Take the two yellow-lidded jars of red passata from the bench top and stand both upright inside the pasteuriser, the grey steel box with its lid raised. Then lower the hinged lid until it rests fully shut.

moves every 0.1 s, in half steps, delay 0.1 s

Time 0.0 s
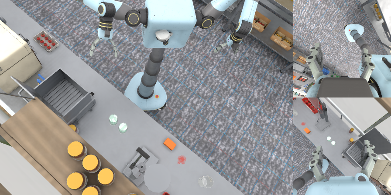C567 R474750409494573432402482489104e432739505 L661774448500600499401500489104e677699525

hold
R493500485502502497500
R481502462506504495500
R465506433509508491500
R454508410511510488500
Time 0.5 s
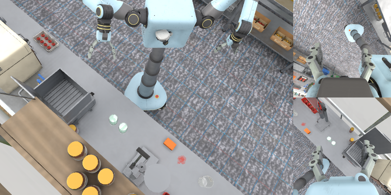C567 R472750404495575434402484490104e434735505 L661775449500600499401500489104e677699524

R449510397509512487500
R446512393508514489500
R448514394505516489500
R450514395504516491500
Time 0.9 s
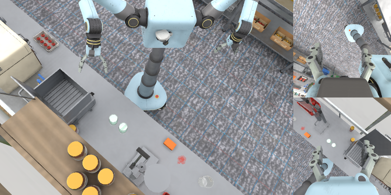C567 R462752384497580440400494497104e443718496 L661775448500600499401500489104e677699525

R453516395501516491500
R454518393501518491500
R460518405500516493500
R469514423500512497500
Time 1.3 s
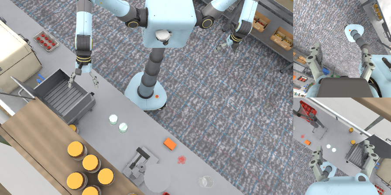C567 R453755362496582443400501508104e454709477 L661775449500600499401500489104e677699525

R482508453498508499500
R491502481
hold
hold
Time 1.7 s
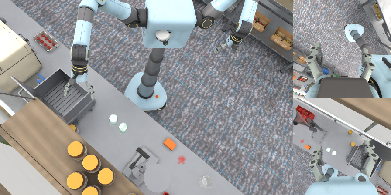C567 R450757354495582444401503513104e460709465 L661775448500600499401500489104e677699525

hold
hold
R501504498 L500504500
R500508500e499510502 L500510500e500510500
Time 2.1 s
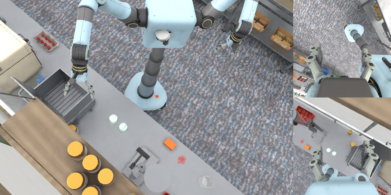C567 R450757354495582443401502513104e460709465 L661775448500600499401500489104e677699525

R500516503e499520502 L500516503e499518502
R499524502e499528502 L500522500e497526500
R500530500e500532500 L500528500e499532502
R500536500e500538500 L500538500e500538500
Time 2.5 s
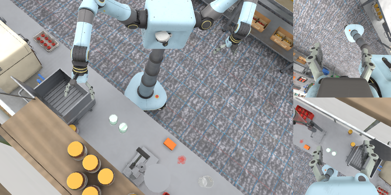C567 R450761354495582443401502513104e459712465 L661778448500600499401500489104e677702525

R500542500e499542502 L500544500e502544501
R500548500e497546500 L500548500e504546498
R500554500e494548501 L500554503e508548496
R502550501e497546500 L499550502e506546499
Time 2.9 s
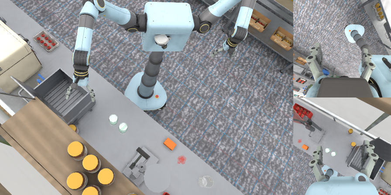C567 R450770354495582443401502513104e459720465 L661788448500600499401500489104e678711524

R502546501e499544502 L500546500e503546500
R500540500e500544500 L501540498e499544502
R499544502e499546502 L502544501e503546500
R500542500e499544502 L500542500e500544500
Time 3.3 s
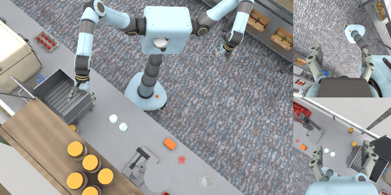C567 R450780354495582443401503513104e459730465 L661798448500600499401500489104e679720524

R500542500e499544502 L500544500e500544500
R500542500e500544500 L500544500e500544500
R500544500e499544502 L500542500e500546500
R502544501e497544500 L500544500e502546501
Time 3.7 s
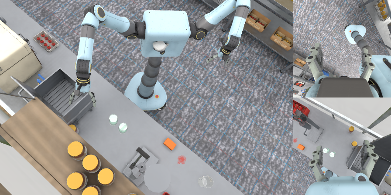C567 R450789354495582443401502513104e459739465 L661807448500600500401500489104e679729524

R500542500e499544502 L500542500e500546500
R500542500e499544502 L500542503e500546500
R500546500e497546500 L502544501e503546500
R502546501e497546500 L500546500e503546500
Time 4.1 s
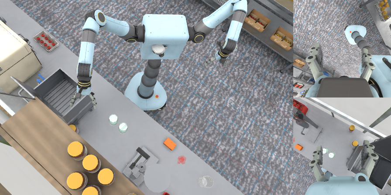C567 R450799354495582443401502513104e458750465 L661817448500600499401500489104e679741524

R502544501e497546500 L500544500e501546498
R500542500e500544500 L499542502e500544500
R499542502e498544499 L499542502e500544500
R500544500e497546500 L500544500e504546498
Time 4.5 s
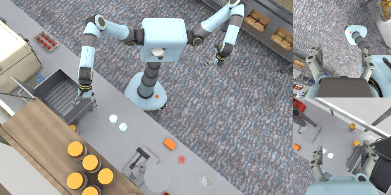C567 R450808354495582443401502513104e458759465 L661826448500600499401500489104e680750524

R500544500e497546500 L500544500e504548498
R500544500e498546499 L502544501e503548500
R500542500e498546499 L502542501e500546500
R500544500e497546500 L499544502e503548500
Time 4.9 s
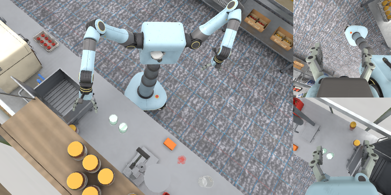C567 R450817354495582443401502513104e458768465 L661835448500600500401500489104e680760524

R500544500e497546500 L500544500e503546500
R500546500e497546500 L500546500e504548498
R500542500e497546500 L500542500e503548500
R500544500e497546500 L500544500e503548500
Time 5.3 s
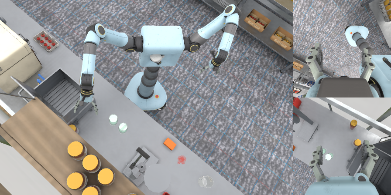C567 R450826354495582443401502513104e457775465 L661843448500600500401500489104e681767524

R502544501e497546500 L500544500e504548498
R502544501e497546500 L500544500e504548498
R500542500e497546500 L502542501e503548500
R500544500e496546499 L502544501e506550499
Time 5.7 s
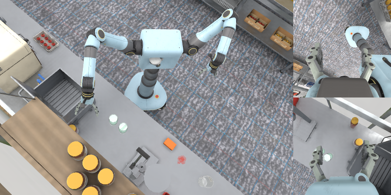C567 R450836354495582443401502513104e456787465 L661853448500600500401500489104e682779523

R500542500e496546499 L500542500e504548498
R500540500e497544500 L500542500e503548500
R499542502e496546499 L500542503e506550499
R499544502e494546501 L500544503e507550497
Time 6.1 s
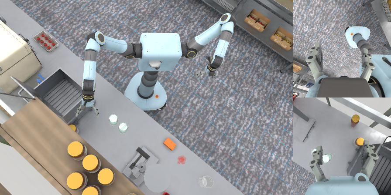C567 R450844354495582443401502513104e456796465 L661862448500600500401500489104e683790524

R502542501e496544499 L500542500e506548499
R502540501e496544499 L500540500e504548498
R500536500e497544500 L500538500e503548500
R499532502e497544500 L500534503e499546502
